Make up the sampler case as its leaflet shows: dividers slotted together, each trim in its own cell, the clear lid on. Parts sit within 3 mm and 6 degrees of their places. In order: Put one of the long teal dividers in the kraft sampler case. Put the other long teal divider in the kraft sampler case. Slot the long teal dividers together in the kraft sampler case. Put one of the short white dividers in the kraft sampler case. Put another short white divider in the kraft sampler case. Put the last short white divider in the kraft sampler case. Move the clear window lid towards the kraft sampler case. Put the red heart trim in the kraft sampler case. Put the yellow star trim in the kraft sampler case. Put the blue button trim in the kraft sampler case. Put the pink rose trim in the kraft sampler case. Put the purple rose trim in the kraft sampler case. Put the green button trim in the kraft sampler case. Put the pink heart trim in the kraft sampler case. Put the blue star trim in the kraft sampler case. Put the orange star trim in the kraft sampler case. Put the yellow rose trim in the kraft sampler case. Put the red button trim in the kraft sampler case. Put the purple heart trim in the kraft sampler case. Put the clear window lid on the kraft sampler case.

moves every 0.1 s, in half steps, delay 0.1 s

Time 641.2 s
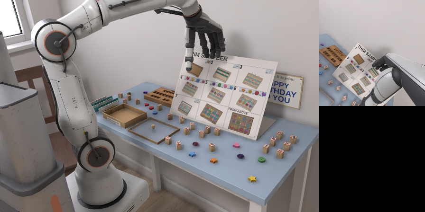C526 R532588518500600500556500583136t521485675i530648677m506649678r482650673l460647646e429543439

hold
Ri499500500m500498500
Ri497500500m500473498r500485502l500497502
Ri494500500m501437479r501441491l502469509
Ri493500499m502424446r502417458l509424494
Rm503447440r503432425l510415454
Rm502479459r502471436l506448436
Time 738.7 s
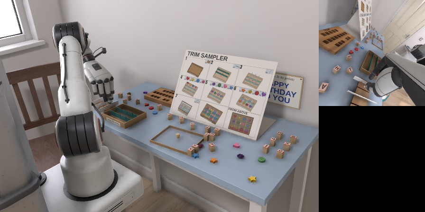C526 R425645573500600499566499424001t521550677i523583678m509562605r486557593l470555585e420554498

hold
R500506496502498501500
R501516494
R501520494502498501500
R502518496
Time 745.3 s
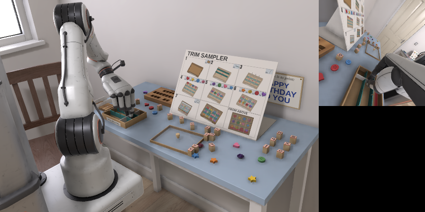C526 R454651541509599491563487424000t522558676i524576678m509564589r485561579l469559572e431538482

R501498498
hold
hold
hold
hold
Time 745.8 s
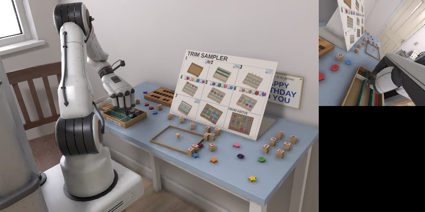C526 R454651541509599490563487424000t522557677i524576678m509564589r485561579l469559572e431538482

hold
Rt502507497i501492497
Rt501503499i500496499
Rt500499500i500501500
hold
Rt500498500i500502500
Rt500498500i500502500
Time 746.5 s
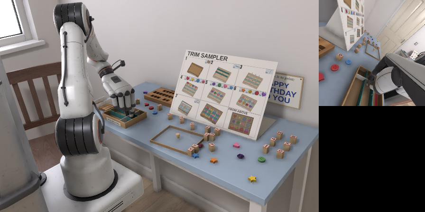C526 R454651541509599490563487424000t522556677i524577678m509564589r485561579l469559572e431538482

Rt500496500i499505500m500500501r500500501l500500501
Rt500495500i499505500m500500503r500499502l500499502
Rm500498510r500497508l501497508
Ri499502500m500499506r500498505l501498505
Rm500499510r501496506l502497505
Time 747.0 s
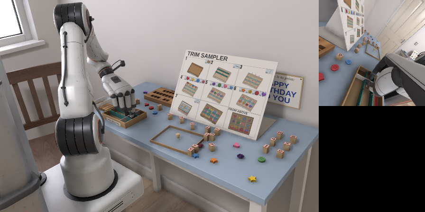C526 R454651541509599490563487424001t522550677i523583678m509562596r486558586l469556578e431538482

Rm500500508r501497505l501498504
Rm499500507
Rr500500503l501500502
R501496498l501501502
R501490498m500500501r499501502
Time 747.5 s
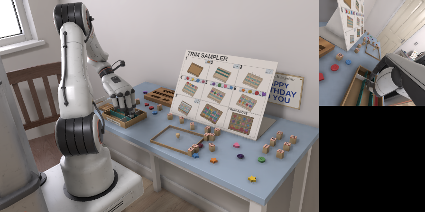C526 R454651541509599490563487424001t522550676i523583678m508562605r486556592l470555583e431538482

R499484497l500501502
R499474497r500501502
R500466500r500501501
R495468506502500501500
R485476515503500504500
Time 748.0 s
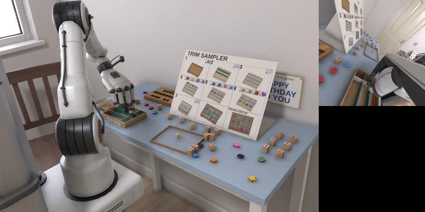C526 R453644542508599491563488423001t522550676i523583678m509562606r486557594l470556585e431536479

R471484530503500504500
R459490544503500504500
R445492557504498505500
R438492567506498505500t499500500
R433496571504498505500
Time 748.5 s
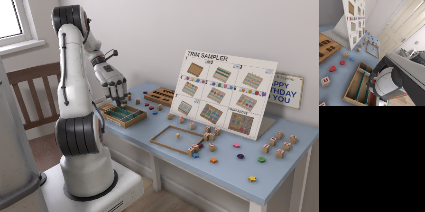C526 R441641555505600494564492424001t522550676i523583678m509562606r486557594l470556585e427541486

R433500573504498505500
R433502573506498505500
R433504571509498505500
R440508563507498504500
R450512553506498505500
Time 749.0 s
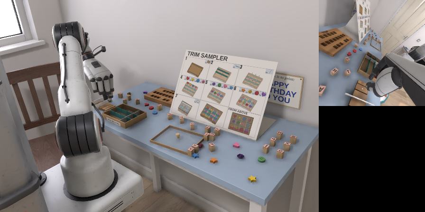C526 R423642575502600497565497424001t521550676i523583678m509562606r486557594l470556585e419557500

R464514538
R476512524504498502500
R486506513504498502500
hold
hold
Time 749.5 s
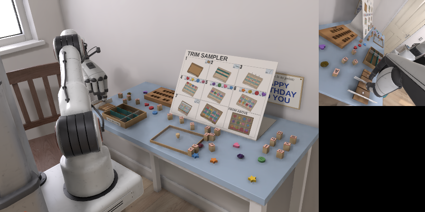C526 R416645581500600499566499425001t521550676i523583678m509562606r486557594l470556585e416565504

hold
R499506497
R499514497502500501500
R499518497
R502516496
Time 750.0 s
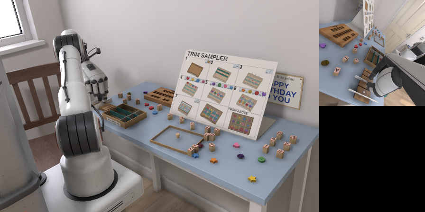C526 R416648581500600500566500425001t521550676i523583678m509562606r486557594l470556585e416565504

R502514496
R501508498
R499502497
hold
hold
hold
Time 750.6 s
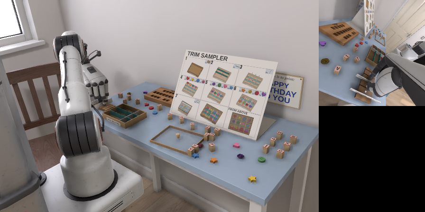C526 R416650581500600500566500425001t521550676i523583678m509562606r486557594l470556585e416565505

Rt500505500i500495500
hold
Rt500505500i501494500
Rt500504500i501494500
Rt500504500
Rt500500499i500497499
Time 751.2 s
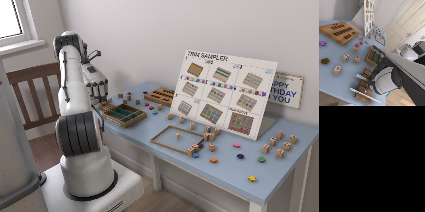C526 R416650581500600500566500425000t521556677i523577679m509562606r486557594l470556585e416565504

Rt501503499i501494498m500500499r500500499l500500499
Rt501507497i502491496m500500495r500500496l500500496
R501494498t501511496i502490496l501501496
R501490498t501510497m500500495r500500496l501501496
R501482498i501490497m500500496r500500496l501501496
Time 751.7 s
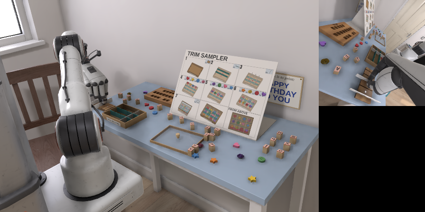C526 R416649581500600500566500425000t522557676i524575678m509562600r486557589l470556580e416565504

R499474497m500500496r500500496
R499466497m500500496r500501496l501501497
R503464495m500500496r500501496l500501497
R511474488m500500496r500501496l500501497
R522484475498500499500m500500496r499501496l500501497
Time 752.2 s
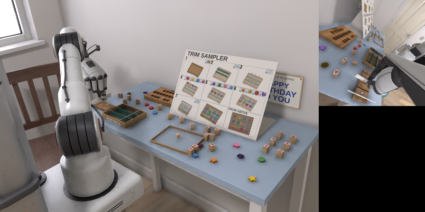C526 R417642580499600500566501425000t521557676i523575678m509562594r486558583l470558575e417562503

R535492459496500498500m500501496l500501497
R548496446495500497500r499502498l500501498
R559496434492502498500
R567496424492502498500
R570496422490500497500m500501499r500502499
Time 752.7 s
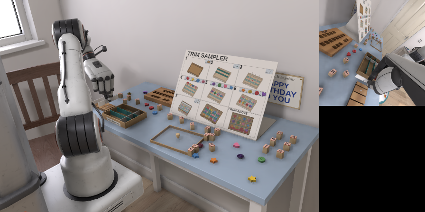C526 R431641566501600496566497425000t521557676i523575678m509563590r486560580l469559572e423548493

R570496422491500495500
R561496430491502495500
R548496442489502494500
R534502461491500495500
R519508476492500498500
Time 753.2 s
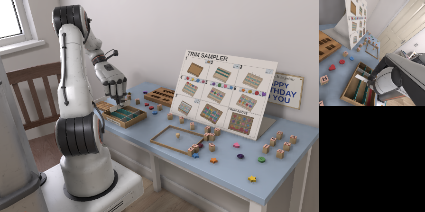C526 R446641549503599489566490425000t521557676i523575678m509564589r486561579l469559572e429539483

R509508487
hold
R501498498499500497500
hold
hold
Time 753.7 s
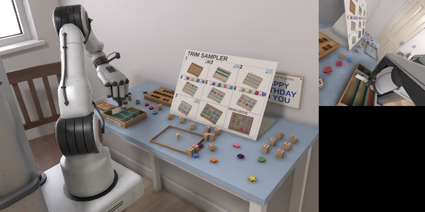C526 R447642548504599487565487425000t521557676i523575678m509564589r486561579l469559572e429539484

R501500498
R504504497504500502500
R505506498506500505500
R505506498506500505500
R503508499
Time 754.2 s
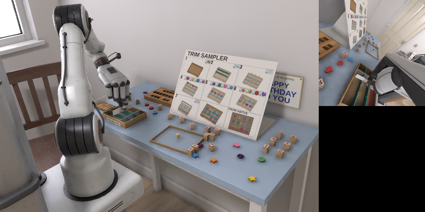C526 R448643548502599490566491425000t521557676i523575678m509564589r486561579l469559572e430538483

R499508497
R499504497
R501502498
R503502499
R503502499503500499500
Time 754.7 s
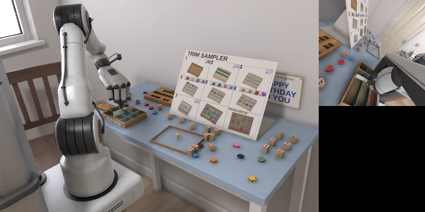C526 R448645548502599490566491425000t521557676i523575678m509564589r486561579l469559572e430539484

R499502497506500497500
R497504496507500495500
R497506496505500494500
R498508495505500496500
R500508496
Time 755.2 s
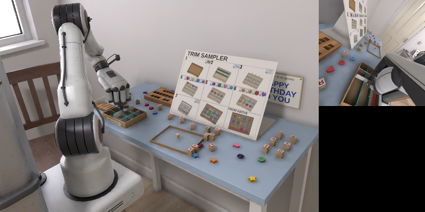C526 R447647548506600495565492425000t521557676i523575678m509564589r486561579l469559572e429538482

R502506496
R500504500500498500500
R498502499500500500500
R500500496500502500500
R502502496500504500500
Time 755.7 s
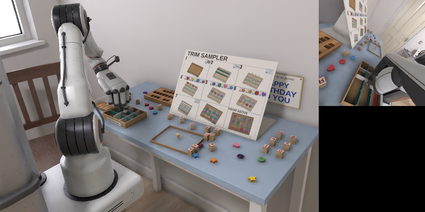C526 R447649548506600495565492425000t521557676i523575678m509564589r486561579l469559572e429538483

hold
R500504500
R501506498500498500500
R501510498
R499510497
